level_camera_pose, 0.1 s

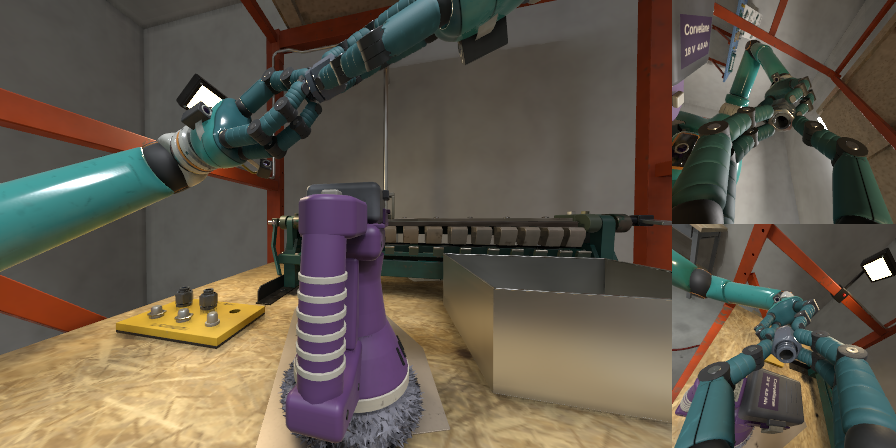R 1 -141 219, -87 27 42, 18 -62 77, 21, tips 0 -20 145, 12 18 146, -12 19 146. L -37 -134 238, 88 -24 -40, -5 -90 43, 19, tips 0 18 145, 12 -20 146, -12 -18 146. Base. Camera 1105, 0 1 100, 100 0 0
R500465305413527542518438577021t500500500i500500500m500500500 L491467310588476460495410543019t500500500i500500500m500500500 B500500500

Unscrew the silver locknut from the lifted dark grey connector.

R500465305413526541494410544006t500524489i500480493m500477490 L491467310588475459517438577004t500494498i500507498m500503499
